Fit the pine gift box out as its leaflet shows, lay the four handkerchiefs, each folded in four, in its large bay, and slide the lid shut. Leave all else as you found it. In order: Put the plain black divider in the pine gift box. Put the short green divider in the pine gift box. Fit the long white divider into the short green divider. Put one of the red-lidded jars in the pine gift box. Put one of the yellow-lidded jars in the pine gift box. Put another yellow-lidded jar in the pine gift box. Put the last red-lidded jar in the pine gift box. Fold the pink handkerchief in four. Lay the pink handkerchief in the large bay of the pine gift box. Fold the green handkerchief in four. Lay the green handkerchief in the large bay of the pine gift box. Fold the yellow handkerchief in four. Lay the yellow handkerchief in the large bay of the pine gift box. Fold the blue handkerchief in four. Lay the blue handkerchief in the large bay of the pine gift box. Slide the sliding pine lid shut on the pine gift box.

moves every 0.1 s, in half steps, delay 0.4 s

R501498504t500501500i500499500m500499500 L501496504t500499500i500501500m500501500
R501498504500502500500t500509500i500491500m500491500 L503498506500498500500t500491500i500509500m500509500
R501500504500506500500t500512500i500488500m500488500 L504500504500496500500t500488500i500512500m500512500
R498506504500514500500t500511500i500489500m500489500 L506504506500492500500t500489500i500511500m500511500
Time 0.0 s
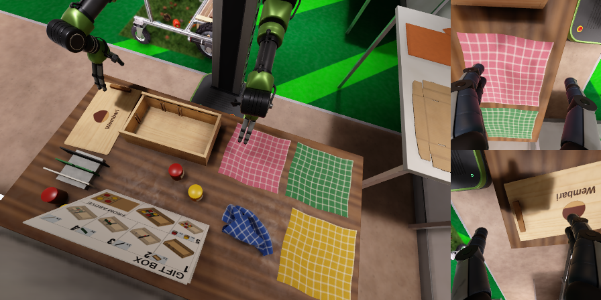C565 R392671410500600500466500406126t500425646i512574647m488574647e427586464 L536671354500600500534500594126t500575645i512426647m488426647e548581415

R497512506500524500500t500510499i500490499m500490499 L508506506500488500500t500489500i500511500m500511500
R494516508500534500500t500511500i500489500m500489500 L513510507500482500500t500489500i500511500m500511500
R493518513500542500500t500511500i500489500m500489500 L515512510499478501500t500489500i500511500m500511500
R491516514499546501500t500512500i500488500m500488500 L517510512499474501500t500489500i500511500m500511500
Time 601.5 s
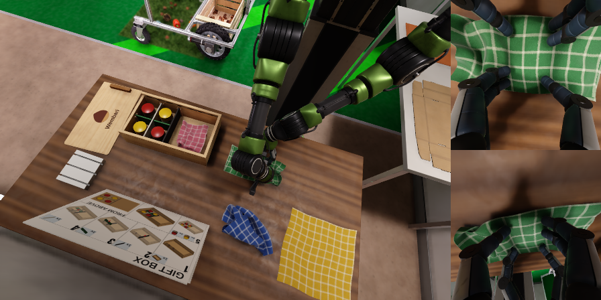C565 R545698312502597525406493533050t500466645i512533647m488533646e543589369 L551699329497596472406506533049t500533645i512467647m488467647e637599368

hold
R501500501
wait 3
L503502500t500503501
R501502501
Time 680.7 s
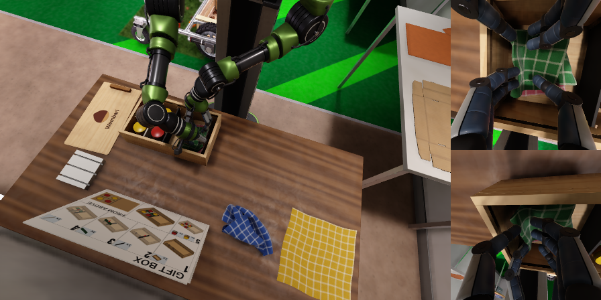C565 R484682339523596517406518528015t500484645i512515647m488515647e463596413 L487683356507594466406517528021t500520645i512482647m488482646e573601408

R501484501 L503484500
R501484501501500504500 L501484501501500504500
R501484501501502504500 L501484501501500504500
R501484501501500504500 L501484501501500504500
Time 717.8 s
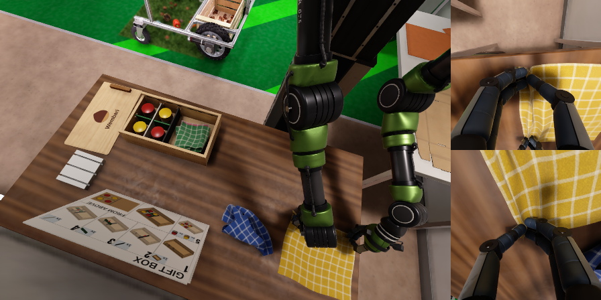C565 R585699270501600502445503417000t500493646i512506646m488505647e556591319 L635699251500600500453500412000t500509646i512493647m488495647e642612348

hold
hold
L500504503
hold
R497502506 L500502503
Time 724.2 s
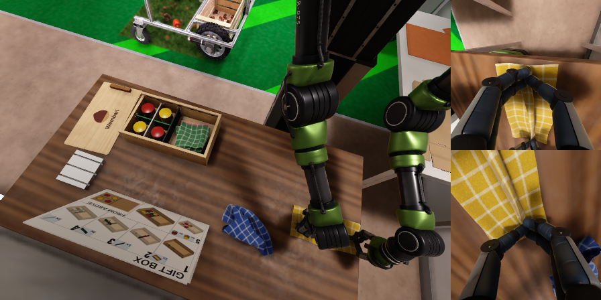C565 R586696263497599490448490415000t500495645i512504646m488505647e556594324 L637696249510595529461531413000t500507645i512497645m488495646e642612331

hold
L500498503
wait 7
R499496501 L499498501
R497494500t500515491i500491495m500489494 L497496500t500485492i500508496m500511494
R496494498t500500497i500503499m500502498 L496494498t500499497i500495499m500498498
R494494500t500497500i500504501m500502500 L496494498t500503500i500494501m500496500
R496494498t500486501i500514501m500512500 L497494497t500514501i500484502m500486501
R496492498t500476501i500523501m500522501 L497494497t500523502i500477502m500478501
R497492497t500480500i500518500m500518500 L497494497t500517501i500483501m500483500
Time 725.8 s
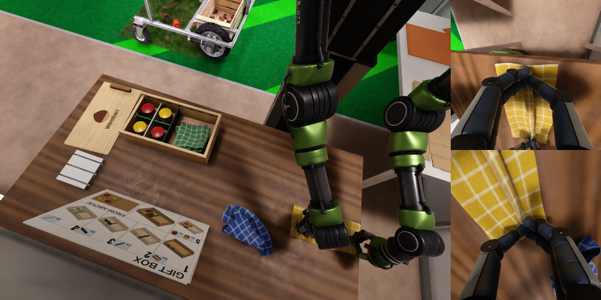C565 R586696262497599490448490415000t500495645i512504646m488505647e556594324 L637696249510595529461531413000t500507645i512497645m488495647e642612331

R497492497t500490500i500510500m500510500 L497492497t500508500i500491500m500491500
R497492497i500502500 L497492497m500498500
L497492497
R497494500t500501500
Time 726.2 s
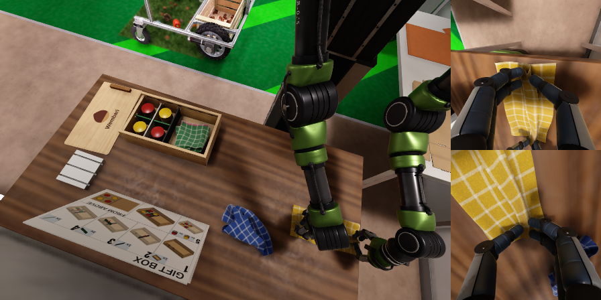C565 R585695262497599490448490415015t500483645i512516646m488515646e556594324 L636696249510595529461531413018t500518645i512484647m488484647e642612331

L497496500
hold
hold
hold
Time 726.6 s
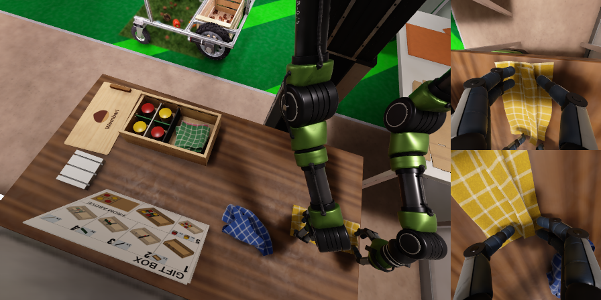C565 R585694261497599490448490415035t500473645i512525646m488525646e556594324 L636695248510595529461531413035t500527645i512475647m488475647e642612330

hold
R499494501 L499494501
R499486501500502500500 L499486501499502501500
R499474501500504500500 L497474500494506503500
R500462503500508500500 L497460500493510504500
R501450504499510499500 L494448500493514507500
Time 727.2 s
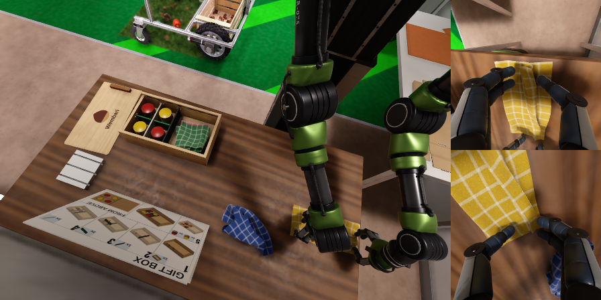C565 R585694261497599490448490415035t500474645i512525646m488525646e556594324 L636694247510595529461531413035t500527645i512475647m488475647e642612330

R503446509500514497500 L493442498491520508500
R504448513499524496500 L492448497493528510500
R504456516497534491500 L492454497496536510500
R507462519496542490500 L490460496500542511500
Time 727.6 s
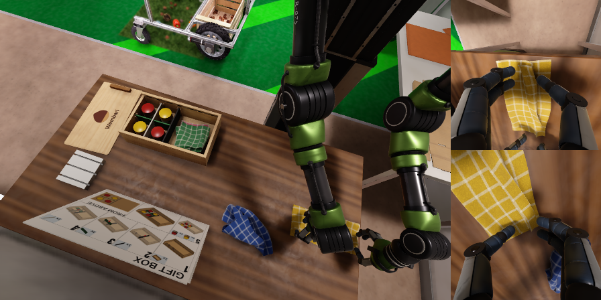C565 R585691260496599490446490417035t500474645i512525646m488525646e555596326 L636691247510596527458528414035t500527645i512475647m488475647e642612332

R508464520495546489500 L489462497500546511500
R508462523495546489500 L489462497500548511500
R509462524495546489500 L489464497500548511500
R509462524495546489500 L490464496500546511500
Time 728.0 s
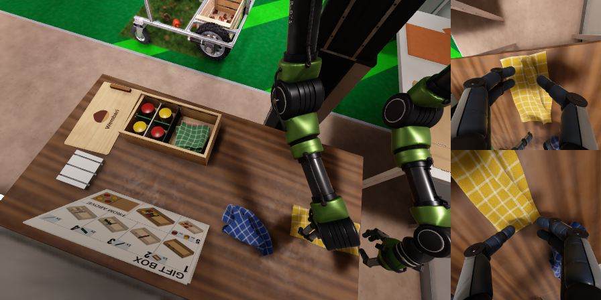C565 R586683262497599490436490424035t500474645i512525646m488525646e552601334 L634683246508597521445522419035t500527645i512475647m488475647e642613334

R509464524495546489500 L490464496500546511500
R508466523496542490500 L489466497498542510500
R508470520496536490500 L490468498500538508500
R507478516496528493500 L493476498500528506500
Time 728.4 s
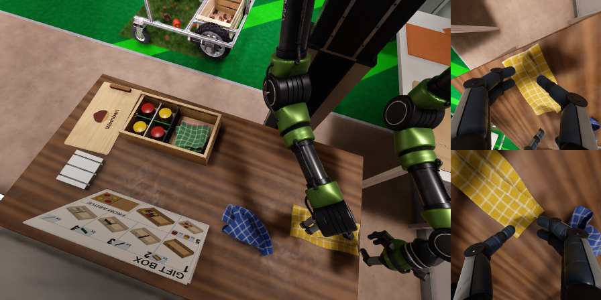C565 R587676265500599487418493443035t500474645i512525646m488525646e549606344 L633677245508598519424518437035t500527645i512475647m488475647e642612332

R504484513499520496500 L496484498501520504500
R503492509499510499500 L497490500
hold
hold
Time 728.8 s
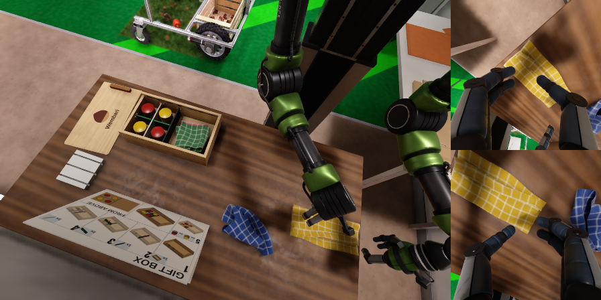C565 R589671268503599484406497465035t500474645i512525646m488525646e546609353 L631671244507598516410513458035t500527645i512475647m488475647e643612329

hold
L500500503
R497510503e500510500 L500510503e500510500
R497526503e500526500 L500526503e500528500
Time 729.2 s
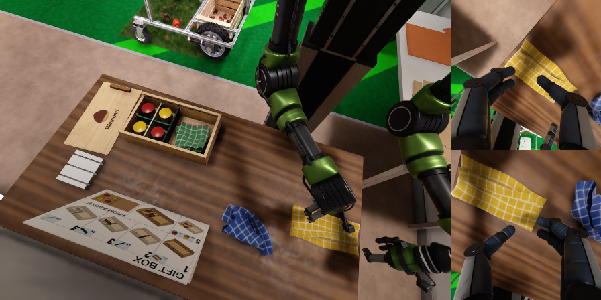C565 R590669269503599483404498474035t500474645i512525646m488525646e545610357 L631669244506598516407512466035t500527645i512475647m488475647e643612327

R499544501e500544500 L497542503e500544500
R500550503e500552500 L499550501e500554500
R500546503e500550500 L499546501e500550500
R500530503e500534500 L500530503e500534500
hold
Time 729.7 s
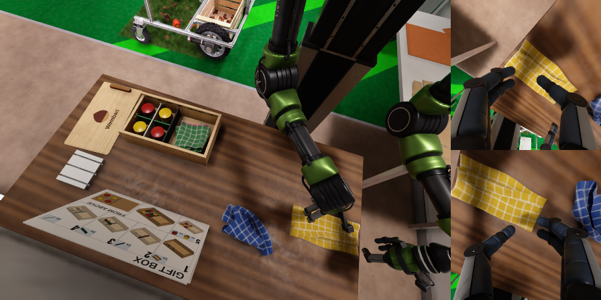C565 R590671269503599483404498474035t500474645i512525646m488525646e545612357 L631671244506598516407512466035t500527645i512475647m488475647e643613327

hold
hold
L499500501
hold
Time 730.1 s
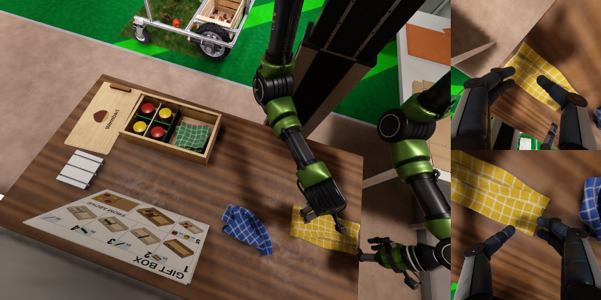C565 R590679269503599483404498474035t500474645i512525646m488525646e545620357 L631679244506598517407512466035t500527645i512475647m488475647e643621327

hold
R500500500501504499500t500497500i500503500m500503500 L498500504499502501500t500503500i500497500m500497500
R499502499503508500500 L500502506499504501500
R500506494508514500500m500502500 L500506511500508503500t500502500
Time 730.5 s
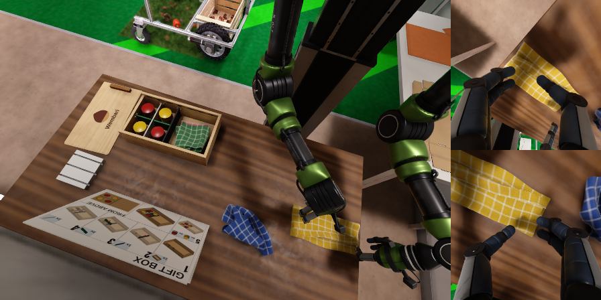C565 R590679270503599483404498474035t500474645i512525646m488525646e545620357 L631679244506598517407512466035t500527645i512475647m488475647e643622327

R499510490511520500500 L500510514501510501500i500499500
R502514484514528500500 L498514518503514503500
R500518480517534500500 L500518520503518503500
R500520480521538502500 L498520521503520506500
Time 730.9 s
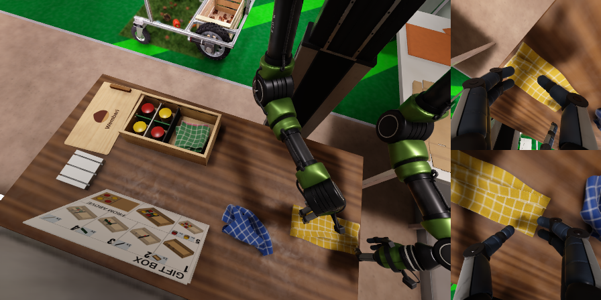C565 R590679269503599484403499475038t500472645i512527646m488527646e545620356 L630679244506599516406511467038t500528645i512473647m488473647e643622328

R500520480521540502500 L499520523503520506500
R500520480521540502500 L499520523503520506500
R502520482520540500500 L498520521503520506500
R500520483520540500500 L497520520504520504500
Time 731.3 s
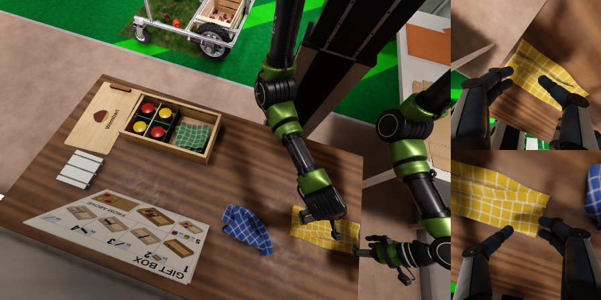C565 R590682267501600491401500489040t500471645i512528646m488528646e547619352 L630682246506598517404510474040t500529645i512472647m488472647e643622328

R499522484520538500500 L498522518503520503500
R499522484517532500500 L498524516503516503500
R499524487514524500500 L498524513501512501500
R497526489 L498526510501508501500
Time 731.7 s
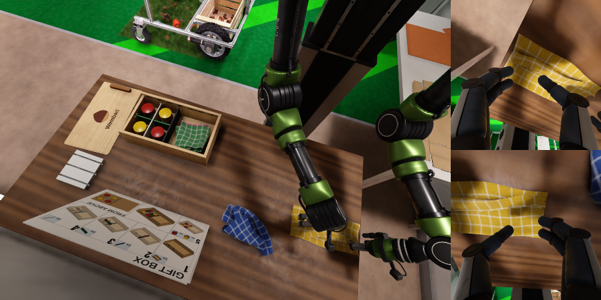C565 R590685264499600504401499512040t500471645i512528646m488528646e549617345 L630685250504598518401507485040t500529645i512472647m488472647e643622329

R497528491503508500500 L498528507
R497530494 L498530504
R499530496 L497530503
R497528497 L497528500
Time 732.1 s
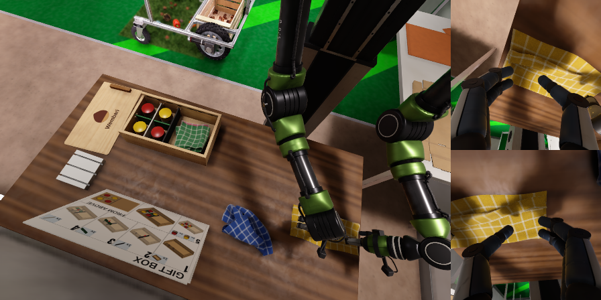C565 R590689261501599515405496530040t500471645i512528646m488528646e550614339 L630689252504598519400505495040t500529645i512472647m488472647e643622328

R499526499 L497524500
R497518500 L499516499
R499512499 L499512501
hold
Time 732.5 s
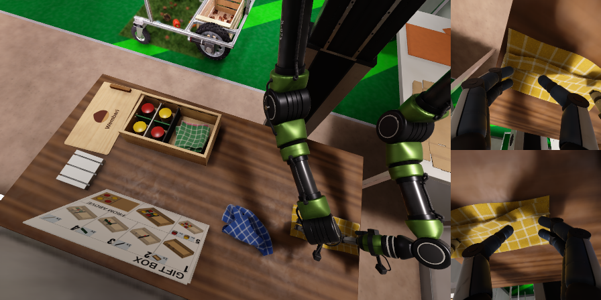C565 R590694259501599517406495534040t500471645i512528646m488528646e551612336 L630694253504598519400505497040t500529645i512472647m488472647e643622327

hold
hold
hold
R499498501 L500498500
